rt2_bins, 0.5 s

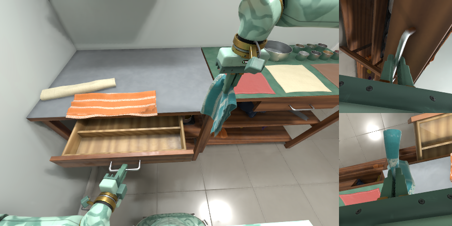R 489 -204 989, -1 0 -100, 0 100 0, 3. L 348 173 697, 87 -18 -45, 46 1 89, 10. Base. Head -3 52. Camera 181 -4 1274, 61 -3 -79, -5 -100 0

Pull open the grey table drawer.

0 128 128 128 128 128 128 255 117 128 128 130 129 129 238 128 128 128 128 128
